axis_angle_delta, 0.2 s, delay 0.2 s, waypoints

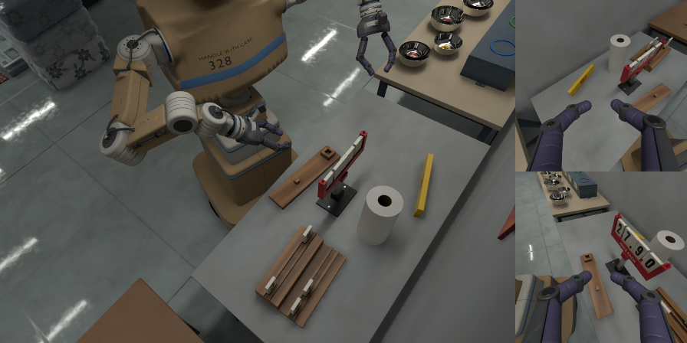R 434 -53 932, 17 74 -65, 98 -18 5, 27, tips 0 -22 146, 0 22 147. L 421 297 981, 66 -25 -71, -35 -94 0, 28, tips 0 23 146, 0 -22 146. Base. Camera 966 -368 1706, -51 22 -83, 52 85 -10

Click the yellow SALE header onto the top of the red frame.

right position: 0.0 0.0 0.0; rotation: 0.51 0.81 0.29 0.6; gripper: 2.8; index: 0.0 0.0 0.0
left position: 0.0 0.1 0.0; rotation: 0.10 -0.95 -0.29 0.1; gripper: 2.8; index: 0.0 -0.1 -0.1
base: -4.7 10.1 -11.4
